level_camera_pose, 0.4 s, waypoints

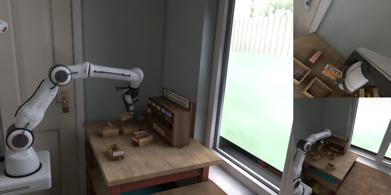R -94 476 1490, 13 99 6, -39 -1 92, 17, tips 21 39 177, 22 91 178, 9 63 90, -14 60 80, -31 59 72. Base. Camera 600, 1 25 97, 100 -3 0
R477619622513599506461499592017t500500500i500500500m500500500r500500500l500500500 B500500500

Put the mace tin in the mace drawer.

R484617609522597508467500594001t501515496i502485496m500500501l501500500
